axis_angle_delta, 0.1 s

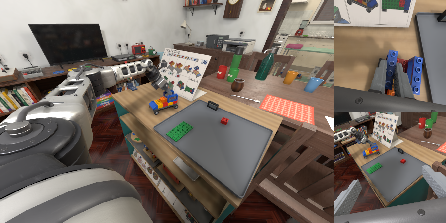R 340 -135 381, 51 77 -38, 85 -53 4, 110. L 570 539 92, 58 -17 -79, -27 -96 0, 14. Base. Head 46 36. Camera 101 63 428, 56 58 -59, 72 -70 0

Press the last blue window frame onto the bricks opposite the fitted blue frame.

right position: 0.0 0.0 0.0
left position: -0.1 0.0 -0.3; rotation: -0.22 0.97 0.08 0.2; gripper: 0.0
base: 0.0 0.0 0.0
